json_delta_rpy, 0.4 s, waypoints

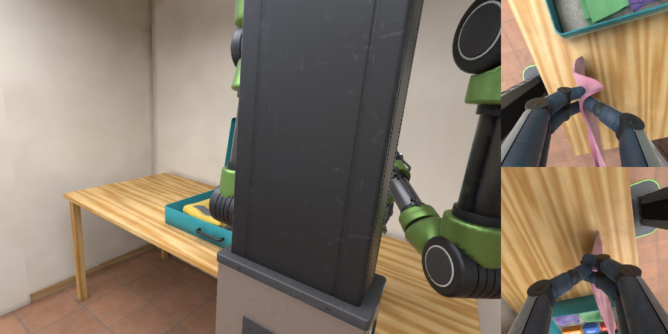R 410 -48 279, 5 0 -100, -98 21 -5, 0, tips 0 1 139, 12 5 145, -12 1 143. L 410 173 275, 3 0 -100, 94 -34 3, 0, tips 0 4 142, 12 -7 145, -12 -8 145. Base. Camera -512 -159 636, 81 54 -23, 57 -82 6

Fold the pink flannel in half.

{"right": {"position": {"x": 0.0, "y": -1.0, "z": 0.2}, "rotation": {"roll": -0.1, "pitch": 0.0, "yaw": 0.1}, "thumb": {"thumb_x": 0.0, "thumb_y": 15.9, "thumb_z": -10.4}, "index": {"index_x": 0.0, "index_y": -18.9, "index_z": -10.8}, "middle": {"middle_x": 0.0, "middle_y": -14.6, "middle_z": -8.3}}, "left": {"position": {"x": 0.0, "y": 0.8, "z": -0.1}, "rotation": {"roll": -0.1, "pitch": 0.0, "yaw": 0.0}, "thumb": {"thumb_x": 0.0, "thumb_y": -11.9, "thumb_z": -6.0}, "index": {"index_x": 0.0, "index_y": 10.0, "index_z": -4.9}, "middle": {"middle_x": 0.0, "middle_y": 11.3, "middle_z": -5.2}}, "base": {"forward": 0.0, "left": -0.2, "turn_left": 0.0}}
